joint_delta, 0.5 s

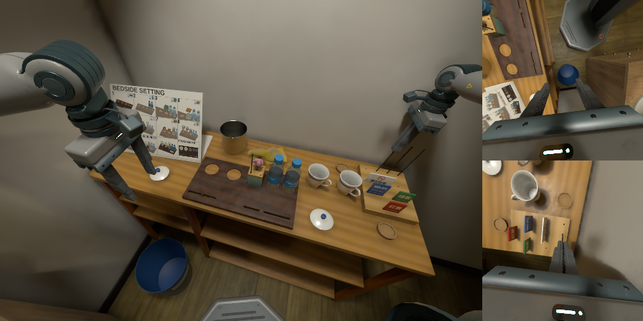R joints 99 67 -108 73 -81 81 -64, 603 -617 160, 0 4 -100, 93 -36 -2, 2. L joints 96 50 -79 136 104 -98 156, 420 216 278, 0 0 -100, -93 36 0, 68. Torso joints 731. Base. Camera 134 -7 654, 67 -5 -74, -7 -100 0

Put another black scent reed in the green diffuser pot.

R566498529532497588540498 L500500500500500500500500 B500500500
